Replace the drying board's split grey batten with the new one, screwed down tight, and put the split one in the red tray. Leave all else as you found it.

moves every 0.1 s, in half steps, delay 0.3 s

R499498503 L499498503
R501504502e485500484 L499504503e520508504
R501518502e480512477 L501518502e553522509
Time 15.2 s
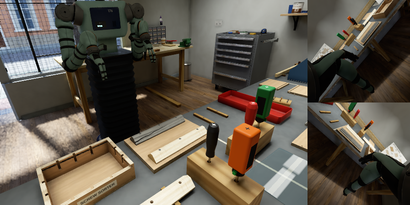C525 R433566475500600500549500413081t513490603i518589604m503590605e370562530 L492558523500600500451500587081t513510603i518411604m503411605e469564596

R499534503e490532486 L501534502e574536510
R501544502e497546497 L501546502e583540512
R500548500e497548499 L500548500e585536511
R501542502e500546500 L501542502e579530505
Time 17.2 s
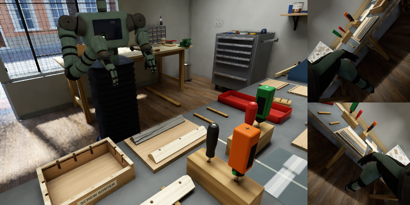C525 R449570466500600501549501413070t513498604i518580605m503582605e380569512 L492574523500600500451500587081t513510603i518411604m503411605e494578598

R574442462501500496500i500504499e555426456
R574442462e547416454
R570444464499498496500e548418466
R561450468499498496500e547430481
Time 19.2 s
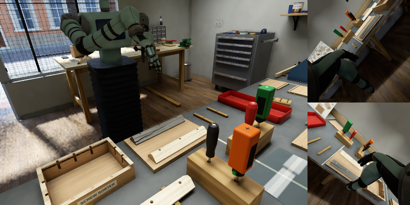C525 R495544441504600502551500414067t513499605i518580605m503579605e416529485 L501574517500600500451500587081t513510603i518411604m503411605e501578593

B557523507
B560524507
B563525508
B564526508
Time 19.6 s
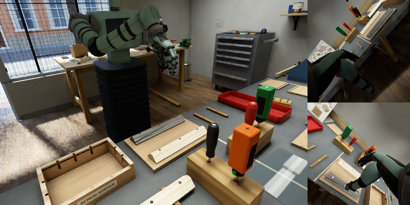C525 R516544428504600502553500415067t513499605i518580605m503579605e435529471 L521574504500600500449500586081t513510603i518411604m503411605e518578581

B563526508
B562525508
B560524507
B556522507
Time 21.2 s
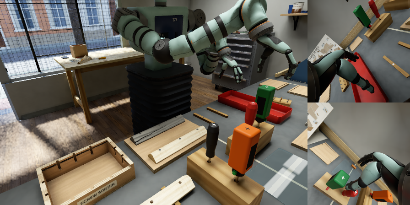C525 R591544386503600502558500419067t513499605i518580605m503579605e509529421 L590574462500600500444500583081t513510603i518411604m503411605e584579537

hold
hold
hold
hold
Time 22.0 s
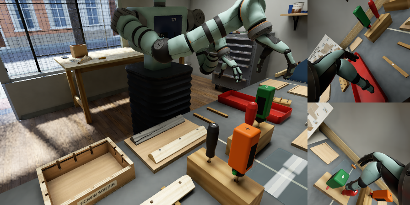C525 R590544386504600502558500419067t513499605i518580605m503579605e509529421 L590574462500600500444500583081t513510603i518411604m503411605e585578537

R496520514
R496510508
hold
R499498503
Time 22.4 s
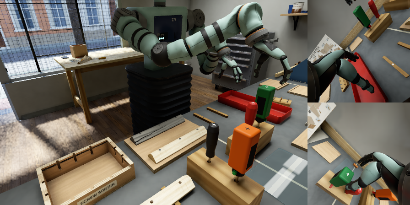C525 R590550388504600502558500419067t513499605i518580605m503579605e508534423 L590574462500600500444500583081t513510603i518411604m503411605e585578537

hold
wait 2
R496494501
hold
hold
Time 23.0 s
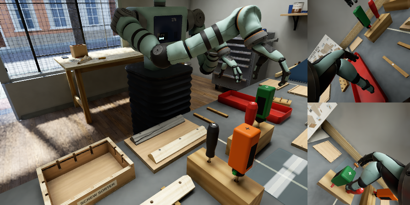C525 R590550389504600502558500419067t513499605i518580605m503579605e507534423 L590574462500600500444500583081t513510603i518411604m503411605e585578537

R497496503
hold
hold
hold
hold
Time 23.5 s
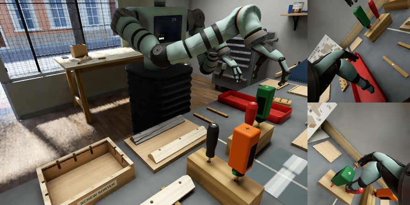C525 R590550389504600502558500419067t513499605i518580605m503579605e507534423 L590574462500600500444500583081t513510603i518411604m503411605e585578537

hold
R501512502t500505500i500494500m500494500
R503528503500498500500t500511500i500489500m500489500
R503540503t500510501i500493501m500497500
R501548502t500501500i500499500m500499500
R498550501t500502500i500497500m500496500
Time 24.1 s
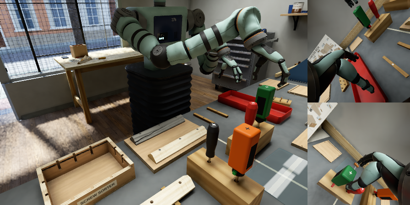C525 R590553389503600503558500419058t513503605i518574605m504574605e507535423 L590574462500600500444500583081t513510603i518411604m503411605e585578537

R496546501t500508499i500494499m500495499
R497536503t501525496i500483498m500491499
R499526503t500501500i500499500m500498500
R498516501
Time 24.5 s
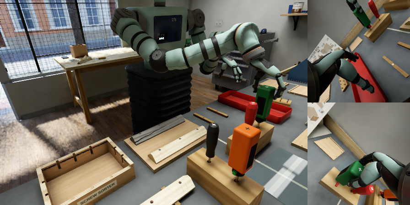C525 R591563389503600503559500419050t513508605i518570605m504571605e506539424 L590574462500600500444500583081t513510603i518411604m503411605e585578537

R498518501t500493500i500503500
R500512500m500501500
R498506501t500499500i500501500
R496504501
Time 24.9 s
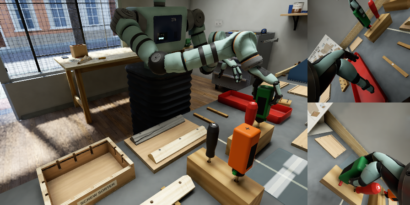C525 R591569389503600502559500419044t513511605i518568605m504568605e505541425 L590574462500600500444500583081t513510603i518411604m503411605e585578537

R497506503t500501500i500499500
Rt500501500m500499500
Rm500499500
Rt500501500
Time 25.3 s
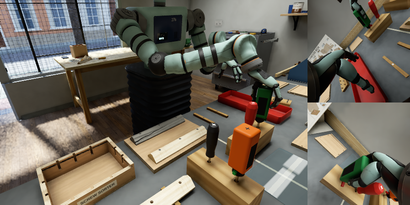C525 R591571389504600503559500419047t513510605i518569605m504569605e505542426 L590574462500600500444500583081t513510603i518411604m503411605e585578537

hold
Ri500499500
Ri500495500m500500501
hold
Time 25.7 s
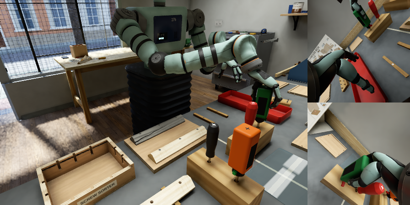C525 R591571389504600503559500419046t513510604i518568605m504569605e505542426 L590574462500600500444500583081t513510603i518411604m503411605e585578537

Ri500495500
Rt500503500i500499500m500499499
Rt500508500i500497500m500497499
hold
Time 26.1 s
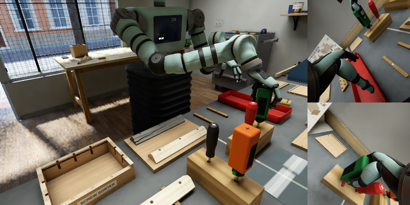C525 R591571389504600503559500419044t513510604i518565605m504569606e505542426 L590574462500600500444500583081t513510603i518411604m503411605e585578537

Ri500496500
Rt500505499i500495499
Rm500497499
Rt500507499i500494499m500496499
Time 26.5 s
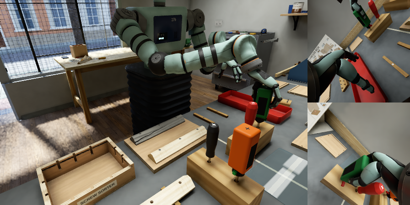C525 R591571389504600503559500419041t513513605i518565605m504569605e505542426 L590574462500600500444500583081t513510603i518411604m503411605e585578537

hold
Rt500510499i499493499
hold
Rt500512499i499492499m500495500
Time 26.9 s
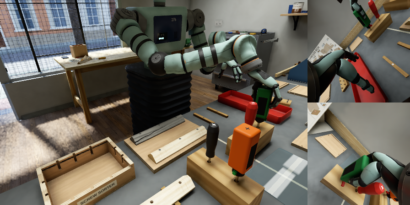C525 R591571389504600503559500419041t513513604i518564605m504568605e505542426 L590574462500600500444500583081t513510603i518411604m503411605e585578537

hold
Rt501513498i500490498m500495499
Rt501514497i500489498m500494499
Rt501515497
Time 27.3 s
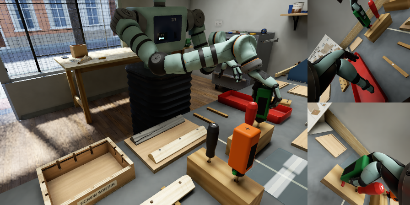C525 R591571389504600503559500419040t513514604i517564605m503568605e505542426 L590574462500600500444500583081t513510603i518411604m503411605e585578537

Rt501516497i500488498
Rt501517497m500493499
Rt501519496i499487497
hold
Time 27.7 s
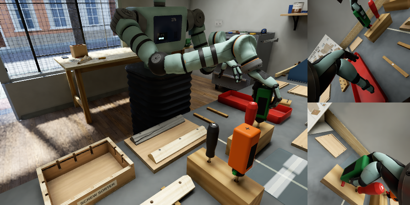C525 R591571389504600503559500419039t513514604i518564605m503568605e505542426 L590574462500600500444500583081t513510603i518411604m503411605e585578537

Rt501521495i499486497 Lt500499500i500501500m500501500
R497488499 Lt500494501i500506501m500507500
R497468499t502523494i500484496m501492498 Lt500489501i500512501m500512500
R498438501 Lt500492501i500512501m500512500
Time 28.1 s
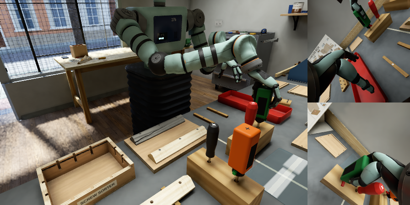C525 R591571389504600503559500419039t513514604i517563605m503567605e505542426 L590574462500600500444500583081t513510603i518411604m503411605e585578537

R497416503t502525494i500483496m500491498 Lt500494500i500505500m500505500
R496404508e512462486 Lt500495500i500503500m500504500
R493404513499502498500e511462488 Li500502500m500503500
R480430536499506498500e500490494 L492496500495500497500t500495500i500504500
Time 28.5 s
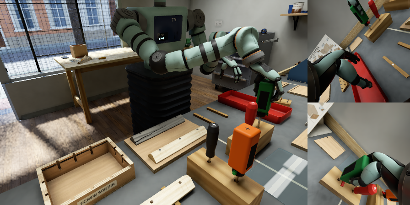C525 R591560389503600503559500419038t513514604i518563605m504567606e506539424 L590574462500600500444500583065t513500605i518424606m503423605e585578537

R461462571498510501500e482516497 L484494496490502495500t500499500i500499500m500501500
R451482591499512503500e482538510 L473492494484504490500i500500499
R448486596499514503500e487534512 L462486493479504488500i500499500
R449490598501514502500e489526512 L456488493475504487500
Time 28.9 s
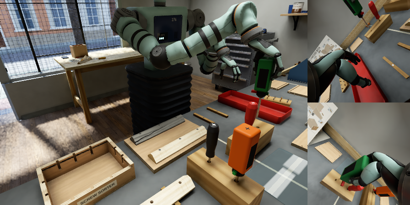C525 R587547397505600502555499417038t513515604i518564605m503567606e505537423 L589574462502600497444504583057t513496605i518426606m504425605e586578538

R452490594501514502500e490510501 L453488489472506485500
R459490584498512501500e487480479 L453488489472506484500
R465492569498508501500e483442453 L453490489470506484500
R470492553501506502500e486420448 L452488488470506484500
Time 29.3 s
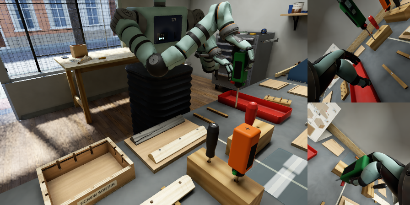C525 R577545415505600501547498412038t513515604i518564605m503567606e503543425 L581572459511598481447522582059t513496605i518425605m504425605e589577541

R477494534503506503500e491424459 L452490488472506484500
R485494519e497450478 L453490489472506484500
R492494509501502502500t501525493i499482496m501491498 L453490489472506484500
L455488489472506484500
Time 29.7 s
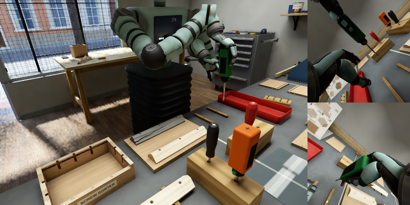C525 R570545429505600498542496409038t513515604i518564605m503567606e499533417 L572569456522589460455546577059t513496605i518425606m504425605e594576542

R499494503 L457490488472506485500
L464492486475506487500e506492477
L474492483480504489500e509490474
L492494480487502493500
